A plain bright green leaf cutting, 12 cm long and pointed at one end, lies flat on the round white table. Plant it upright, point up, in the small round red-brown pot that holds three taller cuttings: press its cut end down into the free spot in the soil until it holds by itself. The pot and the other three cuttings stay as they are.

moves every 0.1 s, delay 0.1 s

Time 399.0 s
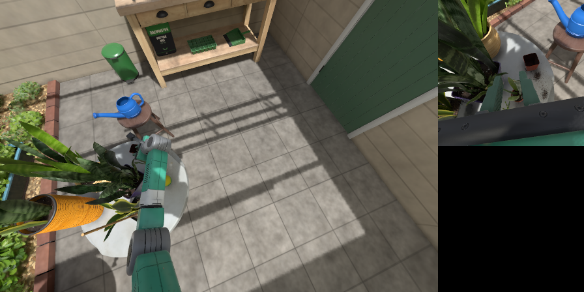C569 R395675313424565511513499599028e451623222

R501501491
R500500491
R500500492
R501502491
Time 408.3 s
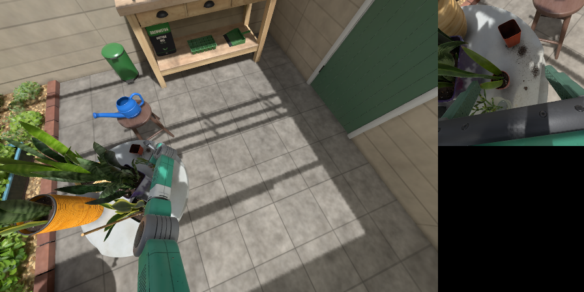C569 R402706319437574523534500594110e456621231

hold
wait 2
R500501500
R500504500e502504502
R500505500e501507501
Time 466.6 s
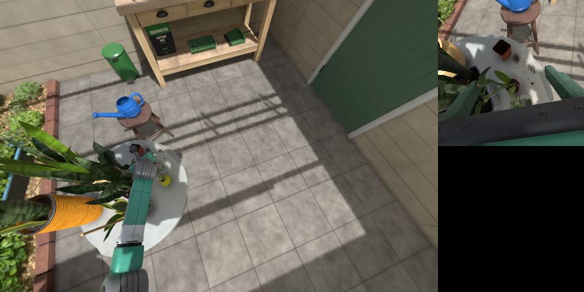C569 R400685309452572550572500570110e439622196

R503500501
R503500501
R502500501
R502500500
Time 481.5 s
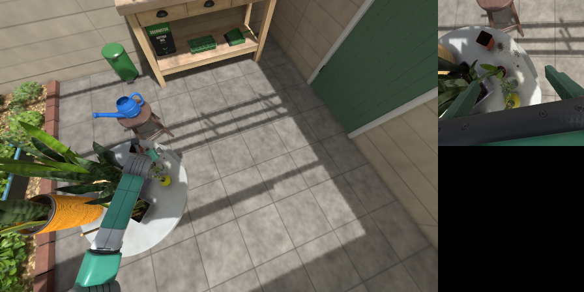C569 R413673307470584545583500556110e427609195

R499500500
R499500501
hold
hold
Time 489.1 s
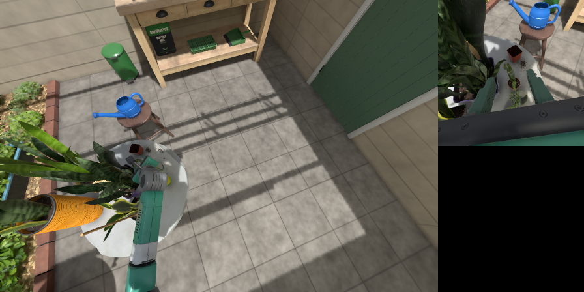C569 R406670297437563546549487586044e448629184

R497509507500488500500e512507522
R496508504500492500500
R496506503500496500500
R495504502
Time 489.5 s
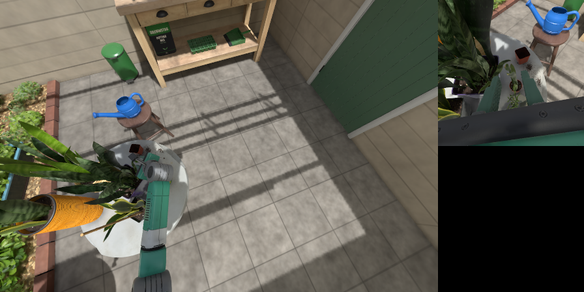C569 R404673299430562536535486593035e453632193

R497503501
hold
hold
hold
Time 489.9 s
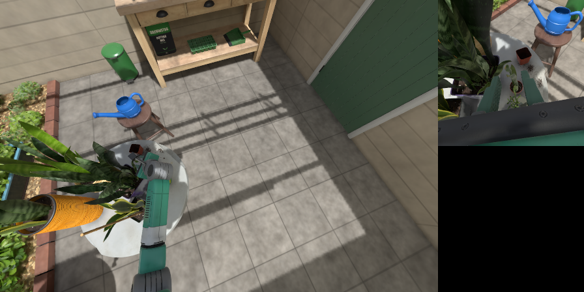C569 R403675300429562534533486593035e452632194

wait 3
R499501501500501501500
R497502502499503501495
R496504502498506501500
R495505501498507501497
R494505501
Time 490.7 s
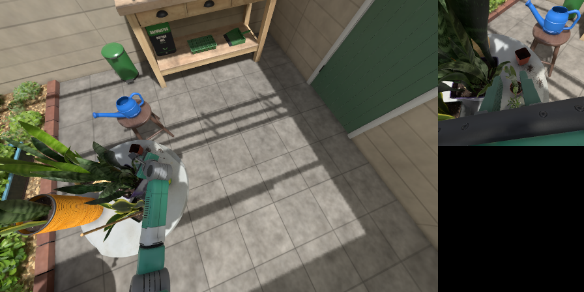C569 R402675301430561536537488592030e451631193

R494505503500502500500
R496504504
R497503502
R497502501
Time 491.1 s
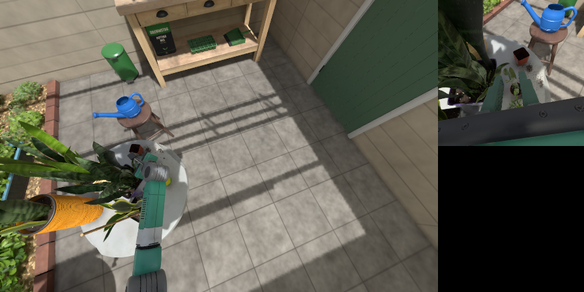C569 R400677301431561539541489590027e450630193

R498501501
hold
hold
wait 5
R500500501500500500497
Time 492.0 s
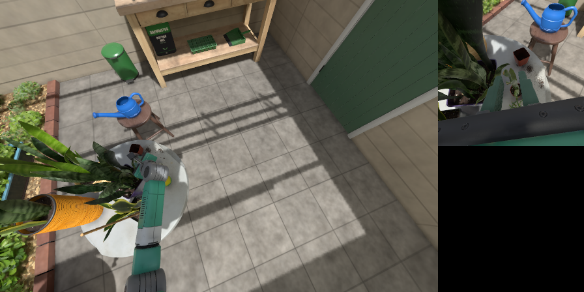C569 R399678302431561539541489590027e449630194

hold
hold
hold
R500500500499500500497
R500500500500500500496
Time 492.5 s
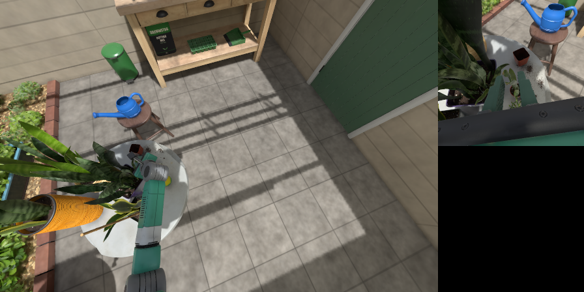C569 R399678302431561539541489590024e449630194

R500500500500500500500
R500501499500500500497
R500500500
R500500500500500500497
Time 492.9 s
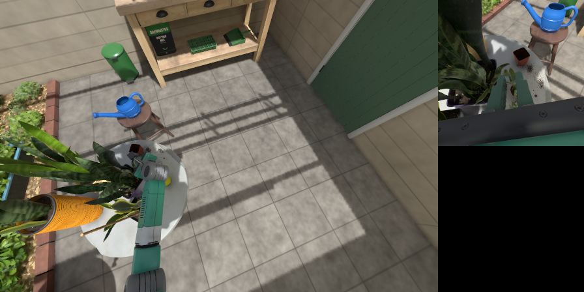C569 R399678302431562539541489590017e449630194

hold
hold
hold
hold
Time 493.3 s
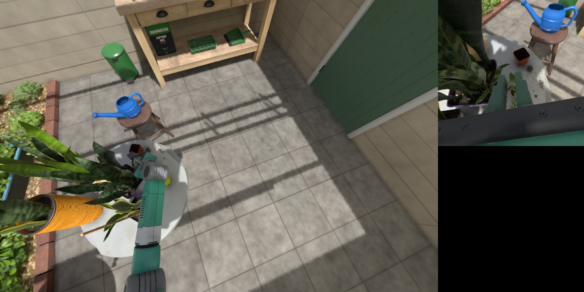C569 R399678302431561539541489590015e449630194

hold
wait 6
R499501501500500499500
R498501501
R497501501499500499500
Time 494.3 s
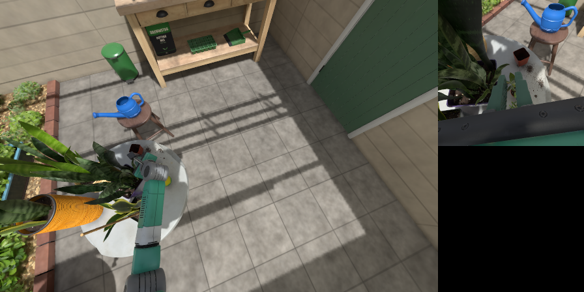C569 R399678302431562539541489590015e449630194

R497501501499500498500
R497500502499500498500
R497501501
R498501501499500499500
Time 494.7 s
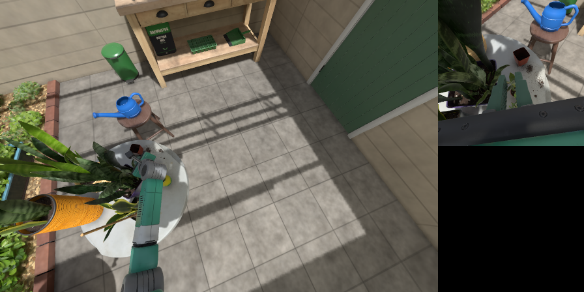C569 R398678303432563538541489591015e447629195

R498501501
R498501501499500499500
hold
hold
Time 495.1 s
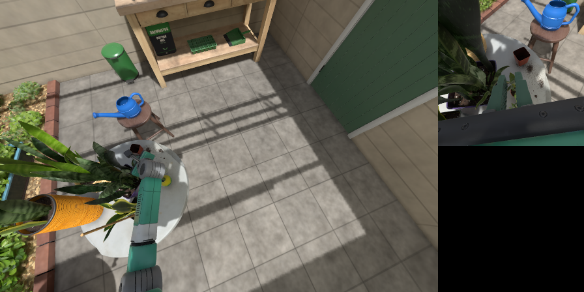C569 R397678303433564537541490591015e446628196

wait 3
R500501500
R499500501500500499500
hold
R498500501
R498500501499500499500
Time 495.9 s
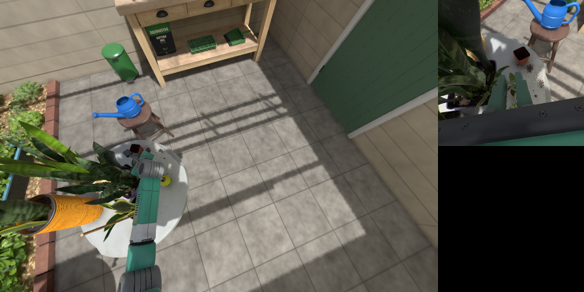C569 R396678304434565537541489591015e446627197

hold
hold
hold
hold
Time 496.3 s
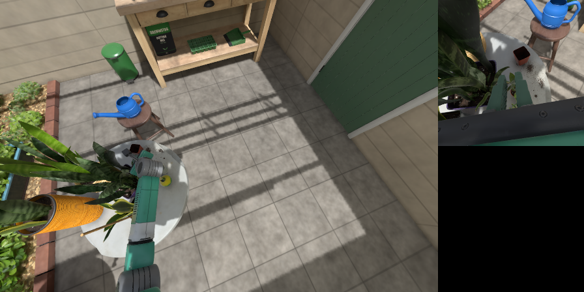C569 R396678304434566537541490591015e445627197

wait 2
R499500500
hold
R499500500500500499500
hold
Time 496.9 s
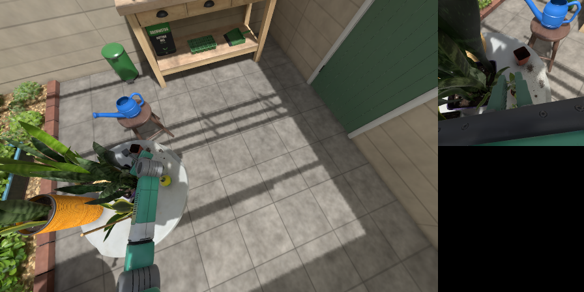C569 R396678304435566537541490591015e445627197

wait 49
R500500500
hold
hold
hold
hold
hold
hold
hold
hold
R500499500
hold
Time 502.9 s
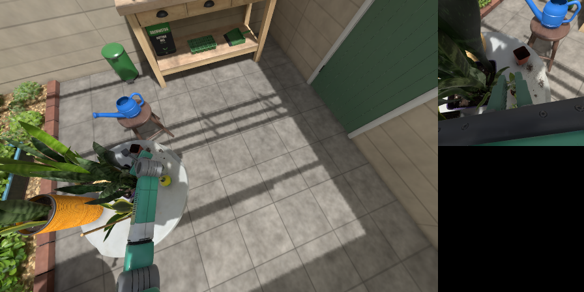C569 R396678304435566537541489591015e445627197

hold
hold
hold
hold
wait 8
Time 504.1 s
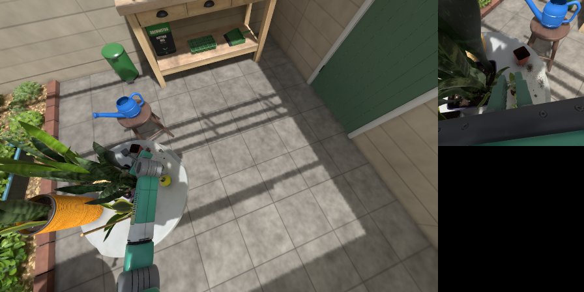C569 R396677304435566537541489591015e445627197

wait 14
R499499500
hold
R500500500
hold
hold
hold
hold
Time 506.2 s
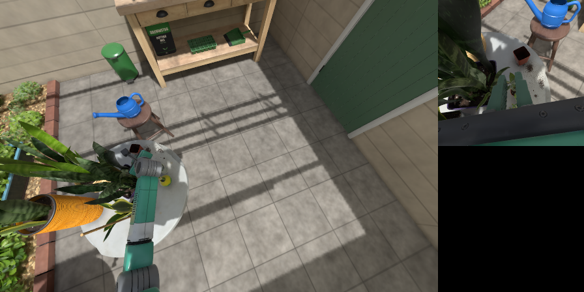C569 R396677304435566537541489591015e445626197

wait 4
R499500501
hold
hold
R499500500
hold
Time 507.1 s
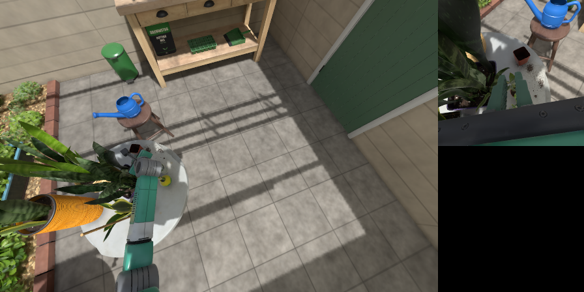C569 R395677304435566537541489591015e445626197

hold
hold
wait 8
R501499499
hold
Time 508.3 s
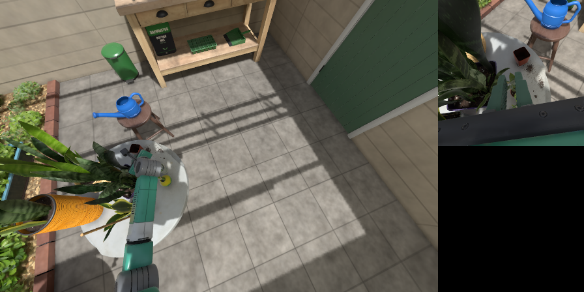C569 R395677304435566537541489591015e444626198

hold
R501500500
hold
hold
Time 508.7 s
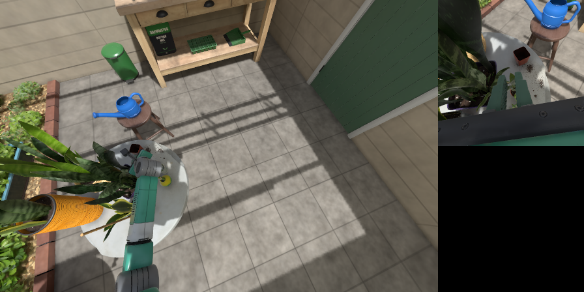C569 R396677304435566537541489591015e445626197

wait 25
R499500500
hold
hold
hold
hold
hold
hold
hold
hold
hold
hold
hold
hold
hold
hold
hold
hold
hold
hold
hold
hold
R500501501
hold
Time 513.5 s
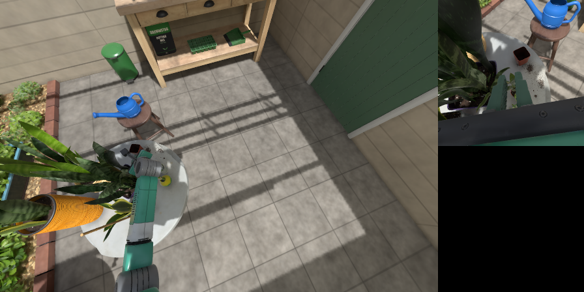C569 R395677304435566537541489591015e445626197

hold
hold
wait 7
R500500500500500500506
hold
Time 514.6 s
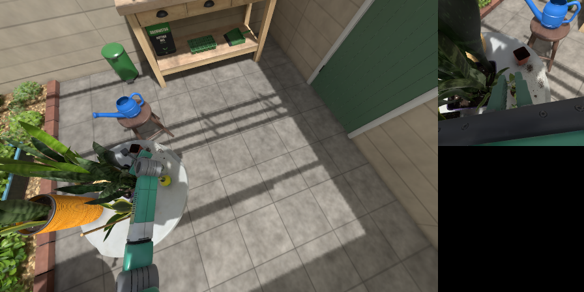C569 R395677304435566537541489591015e445626197

hold
hold
R500500500500500500507
hold
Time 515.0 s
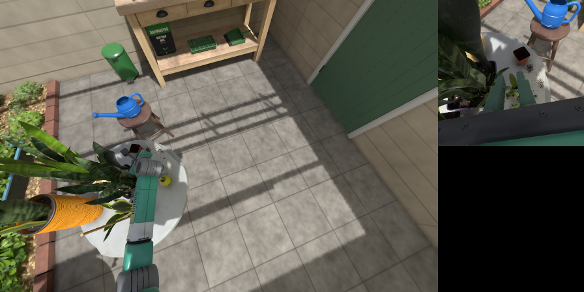C569 R395677304435566537541489591021e445626197

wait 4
R501499499500500500503
R503497498
R505495497500500500503e505503496
R506494497
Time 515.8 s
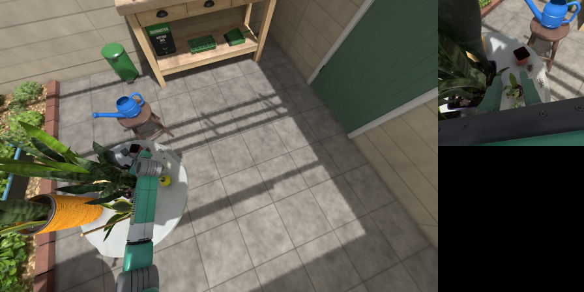C569 R396677304435566537541489591031e445626197

R508493496500500500503
R507492496
R506493496
R505494497
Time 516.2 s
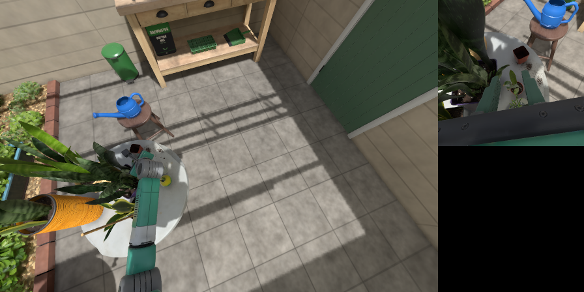C569 R398674302435567537541489591037e446628195

R504496497500500500503
R503497499
R502498500
hold
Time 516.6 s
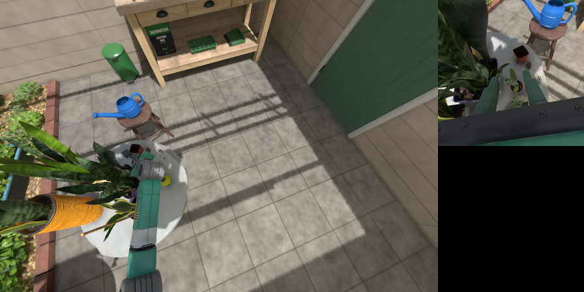C569 R401672301435566537541489591040e447628193

hold
hold
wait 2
R502502499500500500497
R504505498500500499500
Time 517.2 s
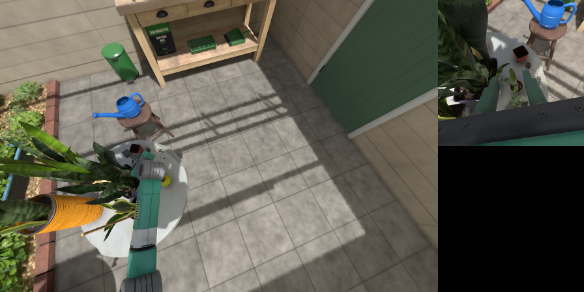C569 R401672301435566537541489591038e447628193

R506507496500500498497
R507508496500500498500
R507509497500500498497
R505509498
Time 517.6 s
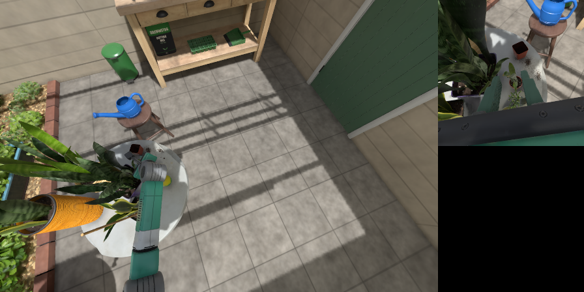C569 R404675300437568537540488591031e448629192

R499508500500500499497
R495508502
R493507504500500500497
R493507504
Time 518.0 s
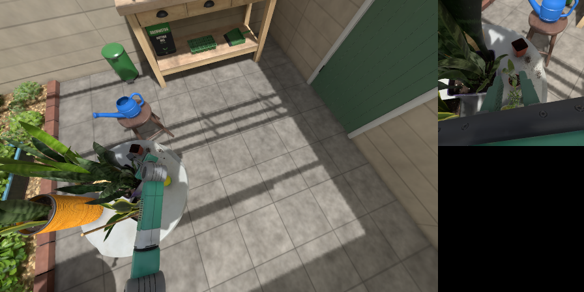C569 R403678300437569537540488591025e449630192

R494507503
R495505503
R497504502
R498502502e502501502
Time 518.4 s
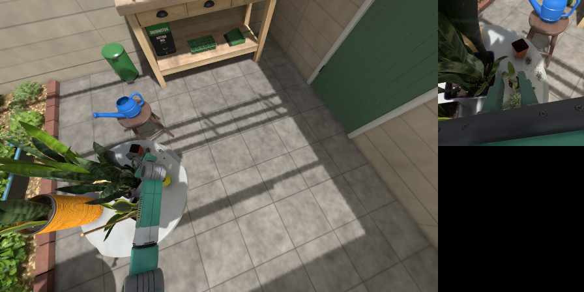C569 R401681301437569537540488591025e448629194

hold
R500501500
hold
R500500500
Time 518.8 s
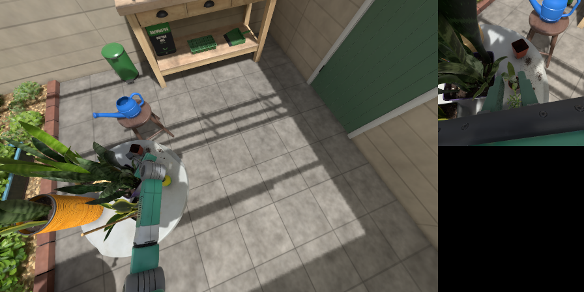C569 R400681302437569537540488591025e448629195

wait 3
R500500500500500500497
R500500500500500500496
hold
R500500500500500500497
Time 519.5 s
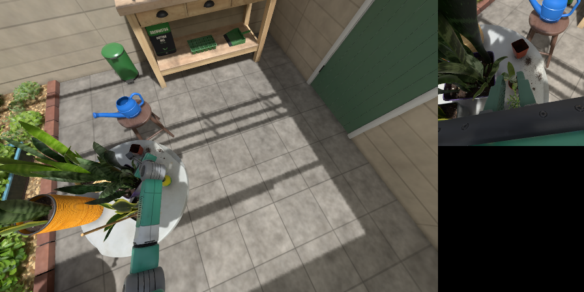C569 R400681302437569537540488591021e448629195

hold
R500500500500500500497
hold
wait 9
R499500501499500499500
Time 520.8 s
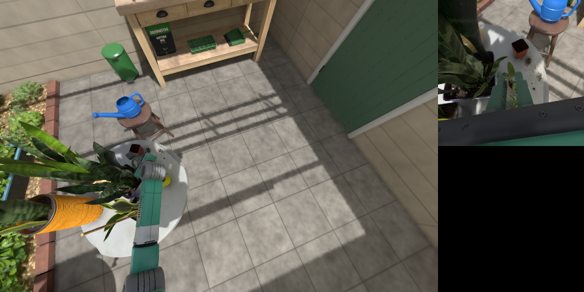C569 R400681302437569537540488591016e448629195

R498500501
R497500502499500499500
R497500501499500498500
R496500502499500498500
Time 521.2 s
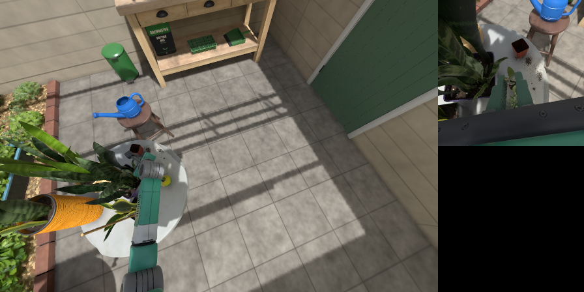C569 R399681302438570536540488591016e447628196

R496500502499500498500
R497500502499500498500
R497500502499500498500
R497500501
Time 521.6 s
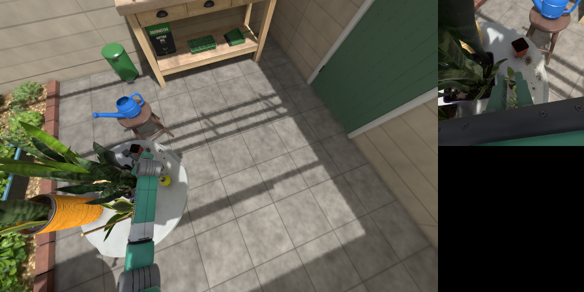C569 R398681303440572535540489591016e445627197

R498500501499500499500
hold
R499500500
hold
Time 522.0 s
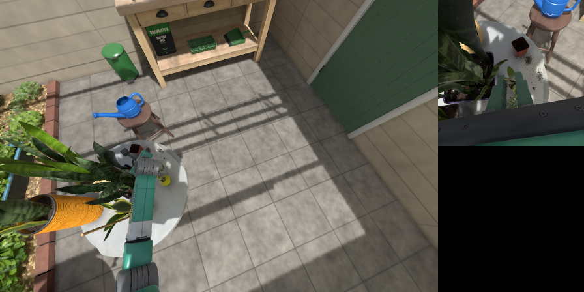C569 R397681304441573534540489591016e444626198

hold
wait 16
R500501501
hold
R500501500
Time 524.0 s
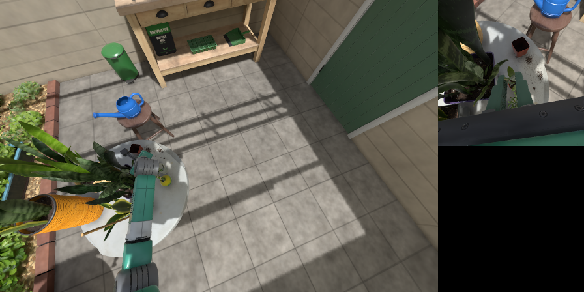C569 R397681304441573535540489591016e444626199

hold
hold
hold
hold
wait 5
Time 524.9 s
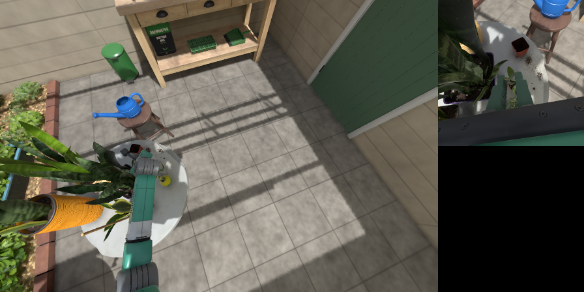C569 R397681304441573535540489591016e444626199

hold
hold
R501500500
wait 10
R500499500
hold
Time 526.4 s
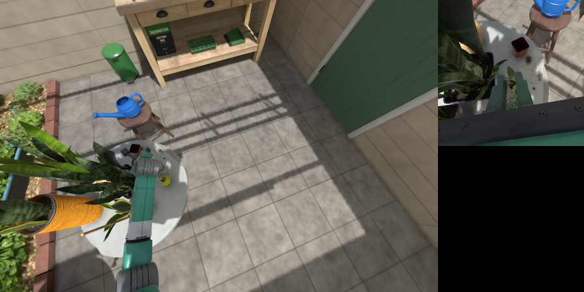C569 R397681304441573534540489591016e444626199

R500499500
R500499500
R500498500
hold
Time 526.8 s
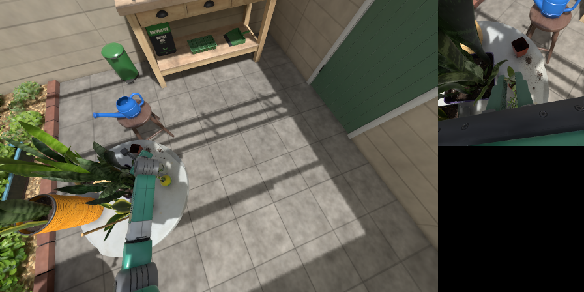C569 R397680304441573534540489591016e444626199

R500499500
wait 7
R501500500
R502500499501500501500
R502500498
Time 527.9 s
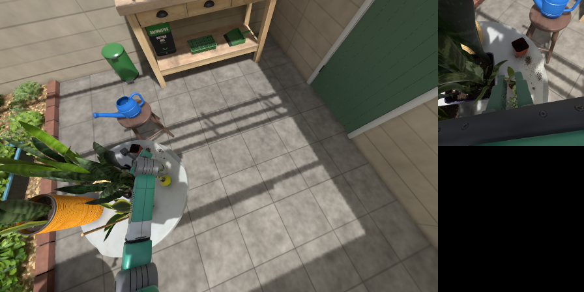C569 R397680304441573535540489591016e444626198

R502500497502500501500
R501500497502500501500
R501501496502500501500
R501501497
